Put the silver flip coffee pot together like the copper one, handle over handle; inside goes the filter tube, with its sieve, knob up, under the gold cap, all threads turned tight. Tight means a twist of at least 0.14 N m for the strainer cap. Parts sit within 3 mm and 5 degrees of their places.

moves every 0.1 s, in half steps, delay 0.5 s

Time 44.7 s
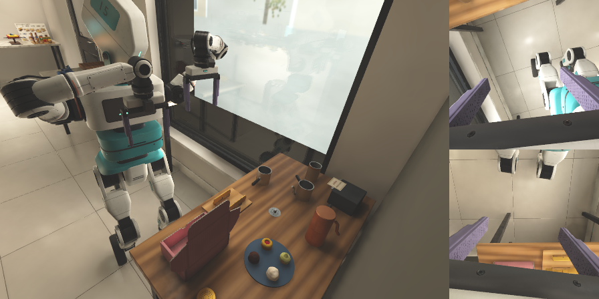C533 R436613433500600500580500559128e378558385 L481596480500600500419500441128e495545552

hold
B500500502
B500500509
B500500518
B500500527
B500500536
L500500502 B500500544
B500500551
R501500502 B500500557
B500500563
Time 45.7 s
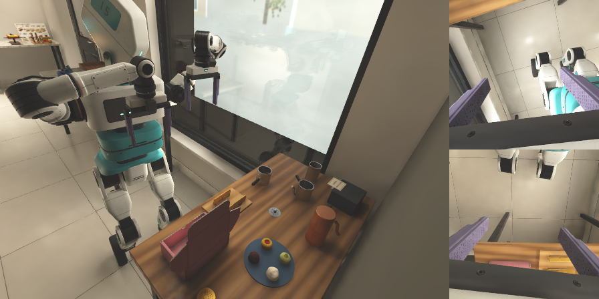C533 R439613435500600500577500563128e384558385 L482596485500600500423500437128e491545557

B500500568
B500500572
L500500502 B500500575
B500500578
B500500579
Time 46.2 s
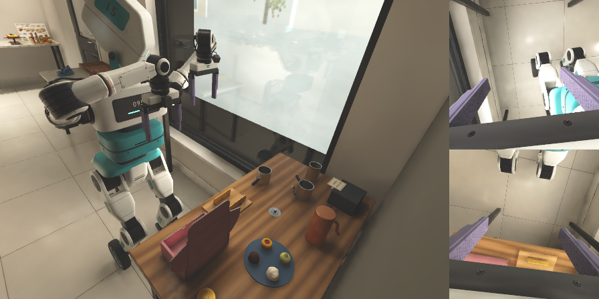C533 R449613447500600500563500578128e406558386 L481596504500600500437500422128e476545577

B500500579
B500500578
B500500576
B500500573
B500500570
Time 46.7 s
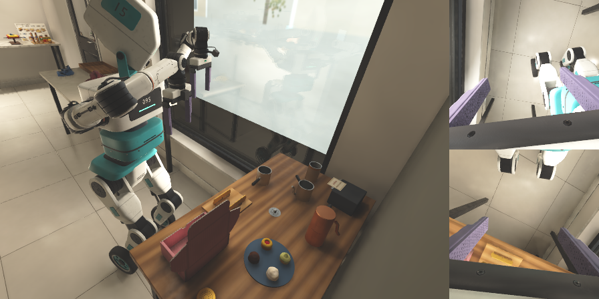C533 R460613466500600500537500593128e436558396 L474596531500600500463500407128e447546599

B500500565
B500500559
B500500553
B500500546
L502500499 B500500538
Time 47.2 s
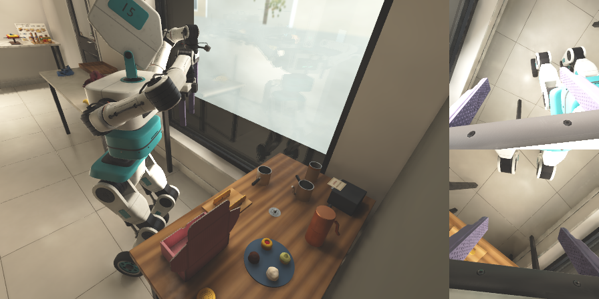C533 R465613488500600500509500600128e462558414 L459596554500600500491500400128e414546612

B500500529
R500500498 B500500521
B500500512
R500500498 B501500503
B507500492
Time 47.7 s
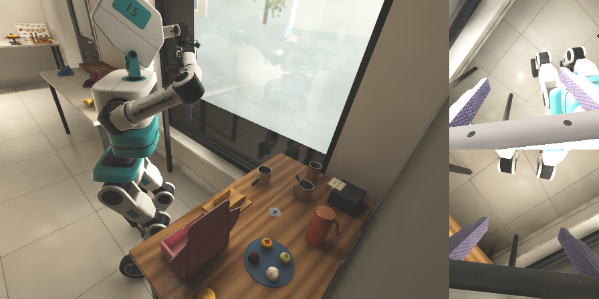C533 R464613503500600500489500599128e476558430 L446596566500600500511500401128e390546614

B516500479
B526499467
L506502499 B535498456
L505500497 B543498446
B550498438
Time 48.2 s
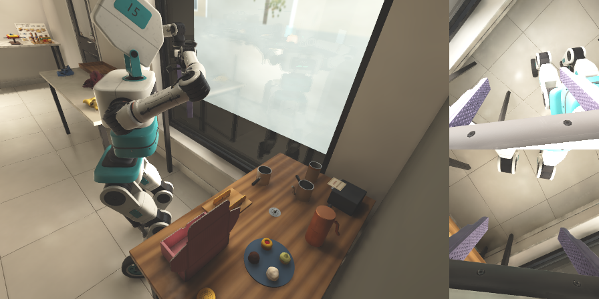C533 R464613505500600500486500599128e479558433 L444596568500600500514500401128e388545614

R502500499 B554497432
B557496428
B558496426
B558496427
B556496429
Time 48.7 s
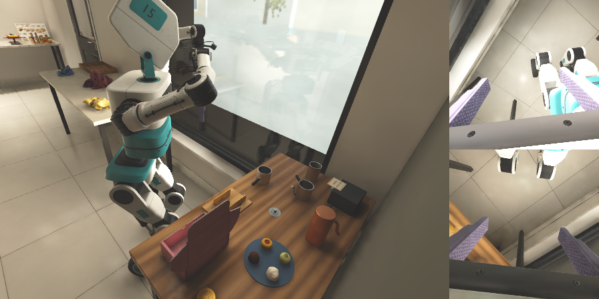C533 R486613493500600500504500600128e488558418 L478596558500600500496500400128e430545613

B553496434
B547497441
B540498449
B532499459
B523499470
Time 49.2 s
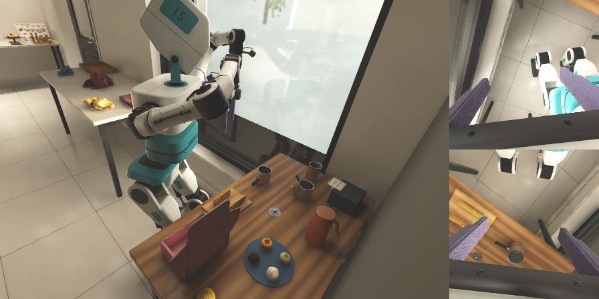C533 R515613465500600500532500595128e495558394 L525596530500600500468500405128e495545597

B513500483
R497500503 L497500503
hold
hold
hold
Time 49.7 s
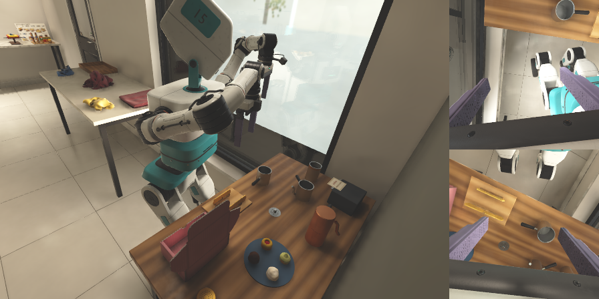C533 R529613444500600500549500587128e496558377 L551596506499600500451500413128e533545577

hold
hold
hold
R514516485500512500460 L530506513491504494464
R529532472500524500460 L561516522483508486500
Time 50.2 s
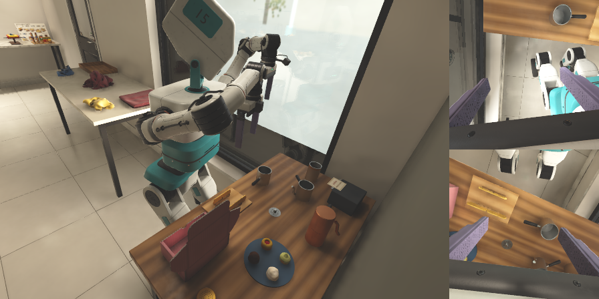C533 R529613443500600500549500587128e496558377 L552596505500600500451500413128e535545576

R539542466500532500460 L579538514480508481500
R542548460500536500500 L585558497478510479500
R542552459500536500460 L586568483479510477500
R542552459500536500460 L585572479479510477500
R542550459500538498460 L582572474477510474500
R541550458499538498460 L581572470477510474500
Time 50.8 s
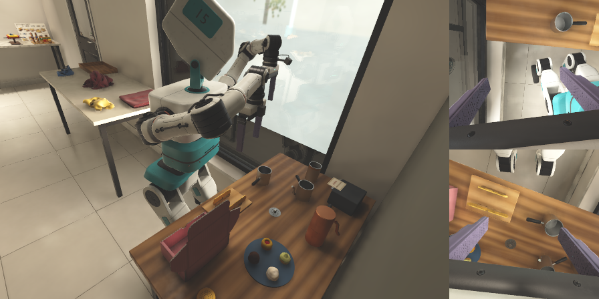C533 R533618439500600500560500580125e496561374 L561599508507599491447496415108e538558584

R540550460498536500463 L578570467479510475500
R542550460500536500500e505518497 L576570462480508473500
R542550460500536500500 L575570458480508473500
R540550460500536500500 L572572455480508473500
R540552462499536498500 L567574452480508473500e483566494
